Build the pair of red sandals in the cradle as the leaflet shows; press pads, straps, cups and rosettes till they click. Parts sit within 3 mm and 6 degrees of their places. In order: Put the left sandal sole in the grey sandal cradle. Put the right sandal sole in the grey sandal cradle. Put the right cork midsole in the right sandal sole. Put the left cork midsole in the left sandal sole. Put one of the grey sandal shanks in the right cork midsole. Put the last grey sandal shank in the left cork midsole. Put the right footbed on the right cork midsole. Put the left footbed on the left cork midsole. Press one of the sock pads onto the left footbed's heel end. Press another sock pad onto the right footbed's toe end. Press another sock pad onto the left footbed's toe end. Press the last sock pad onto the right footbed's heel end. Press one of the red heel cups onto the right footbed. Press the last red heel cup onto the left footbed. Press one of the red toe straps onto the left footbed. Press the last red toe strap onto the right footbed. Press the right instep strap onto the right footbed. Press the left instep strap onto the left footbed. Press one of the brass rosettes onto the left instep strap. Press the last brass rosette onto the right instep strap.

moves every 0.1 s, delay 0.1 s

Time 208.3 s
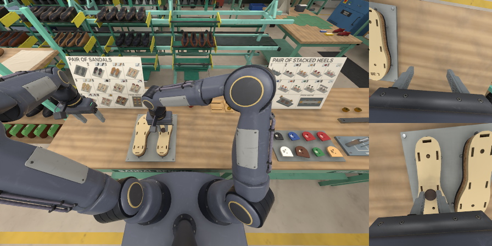C557 R472642330501600500400501500025e536548302 L393624335501600500400501496075e421537267 E500556

R460501472 L500500499
R463502473
R466503475 L501499499
R474503481e479509497
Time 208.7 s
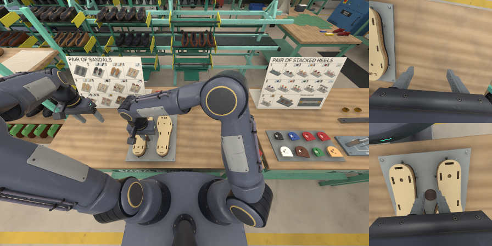C557 R455642318500600500400500501025e523550299 L392625335500600500400500496075e421537268 E500556

R481503486e484508499
R489503491
R494502494
R497501496
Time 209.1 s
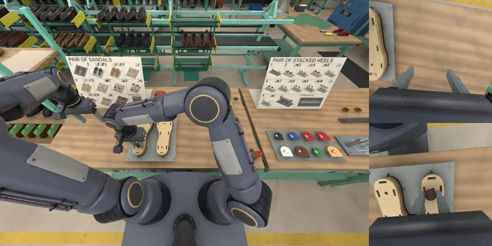C557 R445644312500600500400500501025e515553298 L392625335500600500400500496075e421537268 E500556

R498500498
R500500499
hold
R501499499
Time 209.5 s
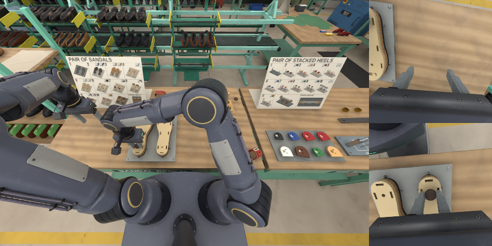C557 R444645311500600500400500501025e514554297 L392625335500600500400500496075e421537268 E500556

hold
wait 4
R502500499 L502499499
hold
hold
